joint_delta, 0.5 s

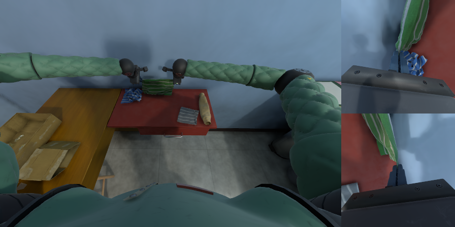R joints 78 35 -89 107 45 -72 -12, 839 -33 930, 58 10 -81, 81 -1 58, 2. L joints 94 51 -110 111 52 -54 -17, 842 219 930, 58 -11 -81, -81 1 -58, 2. Torso joints 682. Base. Head 0 52. Camera 140 2 1434, 61 0 -79, 0 -100 0

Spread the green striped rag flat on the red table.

R463512471549394501563498 L447524496552360500586498 T501 B500500500 E501500
